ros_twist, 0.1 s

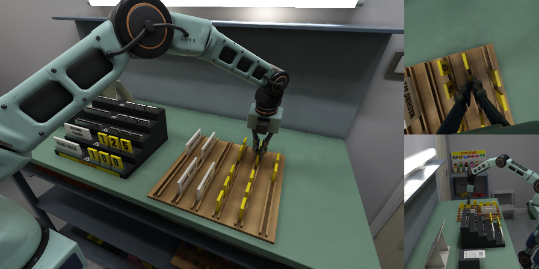R 607 -357 66, 17 -1 -99, -1 -100 1, 7. Base. Camera -7 -391 505, 78 32 -53, 39 -92 1

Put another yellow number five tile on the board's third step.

twist: {linear: {x: 0.001, y: 0.005, z: 0.094}, angular: {x: 0.00, y: 0.00, z: 0.00}}
gripper: {position: 0.000}
cmd_vel: {linear: {x: 0.000, y: 0.000}, angular: {z: 0.00}}
